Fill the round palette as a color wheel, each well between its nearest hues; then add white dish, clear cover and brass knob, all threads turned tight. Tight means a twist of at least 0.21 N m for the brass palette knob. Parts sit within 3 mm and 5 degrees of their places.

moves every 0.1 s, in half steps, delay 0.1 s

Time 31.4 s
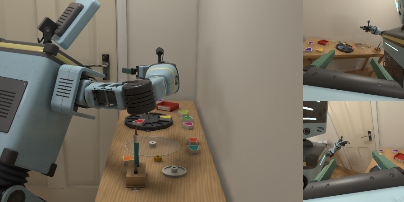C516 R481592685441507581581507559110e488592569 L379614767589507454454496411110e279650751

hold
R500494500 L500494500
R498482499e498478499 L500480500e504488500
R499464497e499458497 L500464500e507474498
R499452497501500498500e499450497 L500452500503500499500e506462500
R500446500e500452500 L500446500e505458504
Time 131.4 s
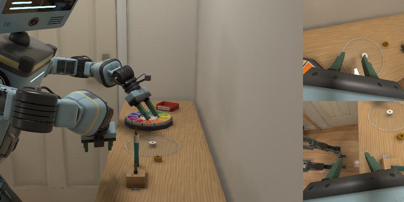C516 R452643586490577563599500516068e429579484 L499642667557575466448500415052e414602742

L502546434500506500500
L503528460500504500500
L500518483
hold
L500500500
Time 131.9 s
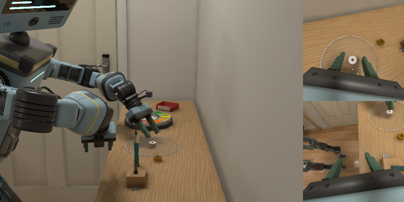C516 R452643586490577563599500516068e429579484 L499653652554575462443500418052e422610733

hold
L500500500
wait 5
L499500502
hold
hold
hold
L503514499
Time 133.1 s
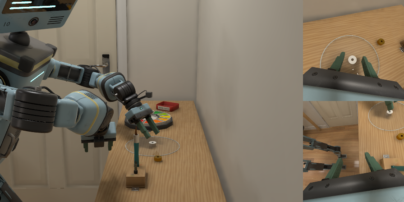C516 R452643586490577563599500516068e429579484 L499653652554575462443500418052e422610733

L503528497
L501532496
L501530498
L500524500
L500518500
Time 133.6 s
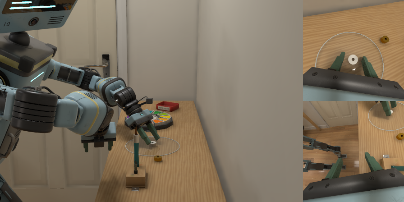C516 R452643586490577563599500516068e429579484 L500660651554575462443500418052e422613732

L500510500
hold
hold
L500500500500502500465
hold
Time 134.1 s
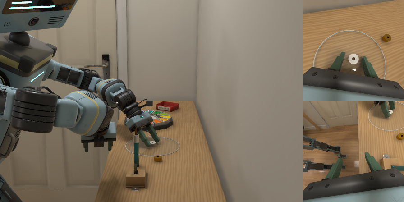C516 R452643586490577563599500516068e429579484 L500662651554575462443500418051e421614732

hold
hold
hold
hold
L500488500500500500490
L500474506500498500500
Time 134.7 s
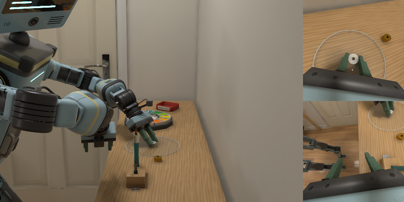C516 R452643586490577563599500516068e429579484 L500662651554575462442500419029e421614732

L499454530500496500500
L496438559500494500500
L495438588500490500500e457446550
L494448607500486500500
L495456616500484500500
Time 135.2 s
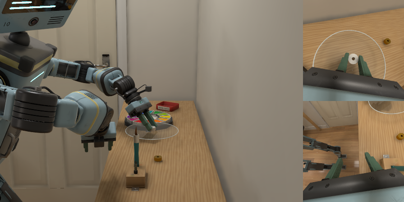C516 R452643586490577563599500516068e429579484 L499649667556575466448500415029e416606739

L496462621500482500500
L495470623500482500500
L493476622500482500500
L494482624500484500500
L494488624500484500500
